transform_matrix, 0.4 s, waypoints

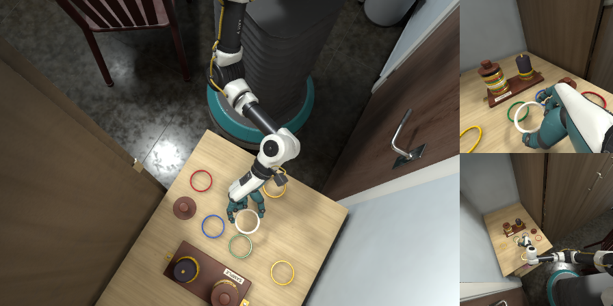R 490 -507 63, 64 -30 -71, -43 -90 0, 43, tips 15 7 124, 15 86 125, 6 44 67, -10 41 59, -21 41 54. Base. Camera 516 -596 1080, -19 15 -97, 59 81 1
matrix: 0.639 -0.425 0.640 0.490 -0.298 -0.905 -0.303 -0.507 0.709 0.003 -0.706 0.063; gripper: 0.043; thumb: 0.015 0.007 0.124; index: 0.015 0.086 0.125; middle: 0.006 0.044 0.067; ring: -0.010 0.041 0.059; little: -0.021 0.041 0.054
base: 0.000 0.000 0.000

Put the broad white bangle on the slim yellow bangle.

matrix: 0.615 -0.497 0.613 0.494 -0.352 -0.868 -0.350 -0.642 0.706 -0.001 -0.708 0.138; gripper: 0.029; thumb: 0.016 0.013 0.124; index: 0.015 0.081 0.125; little: -0.020 0.040 0.055
